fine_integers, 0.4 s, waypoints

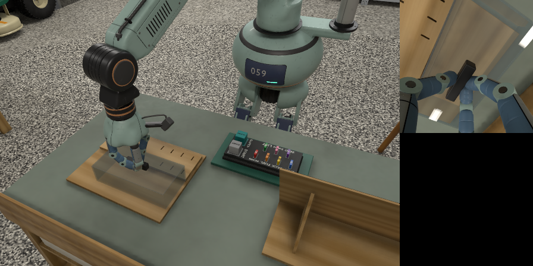R 641 -147 850, 1 0 -100, 100 -3 1, 7, tips 0 -22 146, 5 3 146, -6 3 145. Base. Camera 1005 218 1354, -68 -35 -65, -43 90 -4
64089,-14700,84956,22483,21809,122,673,0,-2175,14560,494,278,14561,-583,324,14499,0,0,0

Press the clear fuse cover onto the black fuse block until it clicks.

57729,-7027,89405,22475,21989,7,712,0,-792,13912,-1279,-767,13216,1183,-655,13284,-14,15,1
